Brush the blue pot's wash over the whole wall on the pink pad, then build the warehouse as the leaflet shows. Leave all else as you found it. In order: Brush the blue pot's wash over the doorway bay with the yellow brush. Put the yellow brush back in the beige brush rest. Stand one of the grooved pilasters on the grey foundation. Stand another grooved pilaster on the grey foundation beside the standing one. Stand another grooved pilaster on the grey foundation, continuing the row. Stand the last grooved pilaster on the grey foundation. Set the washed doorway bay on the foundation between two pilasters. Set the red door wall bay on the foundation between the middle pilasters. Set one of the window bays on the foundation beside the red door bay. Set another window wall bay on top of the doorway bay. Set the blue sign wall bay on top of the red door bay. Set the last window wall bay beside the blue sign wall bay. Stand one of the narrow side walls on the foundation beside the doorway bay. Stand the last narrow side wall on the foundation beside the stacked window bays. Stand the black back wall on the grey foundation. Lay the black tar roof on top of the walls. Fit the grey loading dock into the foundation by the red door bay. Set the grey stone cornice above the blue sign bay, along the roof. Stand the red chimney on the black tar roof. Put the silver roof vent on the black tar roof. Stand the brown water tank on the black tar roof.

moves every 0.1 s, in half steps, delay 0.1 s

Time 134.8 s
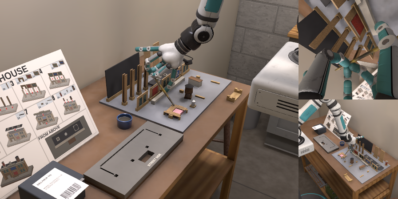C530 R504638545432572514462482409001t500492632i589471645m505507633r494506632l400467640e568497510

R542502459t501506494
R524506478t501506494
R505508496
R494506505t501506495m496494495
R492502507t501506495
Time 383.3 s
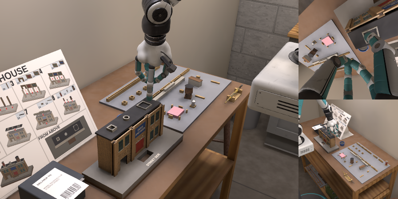C530 R504620497500596528412487547000t500498643i565479652m507509644r493509644l443481651e566480468

R531508550516534509500t500506496i497501500m496495497r504495498l503501499
R528510550514534508500t500506496i497501500m495495497r505495497l503501499
R529510551514534508500t500506496i497501500m495494496r505494496l503501499
R531510550514534508500r505494496l503501499
R531510550513534509500i497501499l503501499
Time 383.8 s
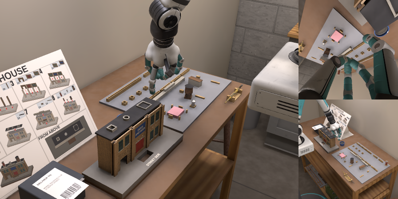C530 R512623511504592540433473569000t500497644i561480652m507507644r493507644l448483650e564481471

R529512548513534509500l503501499
R528512550514534508500i498501499m494495496r506494496l503501499
R528512550514532508500i497501499l503501499
R529512551516532509500t500507495i496501499l503501499
R529514551516534509500i496501499l503501499
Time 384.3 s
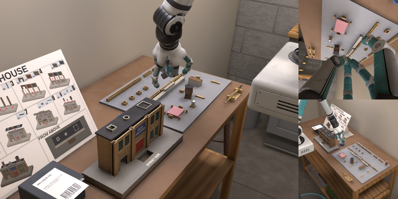C530 R519627525511587549460459582000t500497644i556482651m507507644r494507645l452484648e561485477

R531514552514534508500t500508495i496501499r506494495l503501499
R531514552514534508500i496502499l503501499
R531516552514532508500i496502499
R531516555514532508500i496501499
R531516555513534509500i497501499
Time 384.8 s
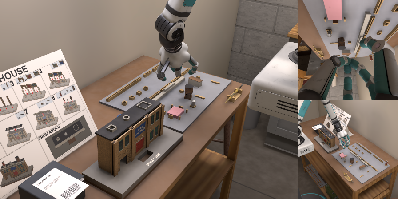C530 R527632540521581555490446584000t500497644i550484649m507507644r494507645l455485647e556490485

R533518556514534508500i497501499
R533520559514532508500t500509493i497501499m494494496
R534520562514532508500t500510492i497501499
R535522563514534508500t500511491i497501499
R536526566514534508500t500511490i498501499
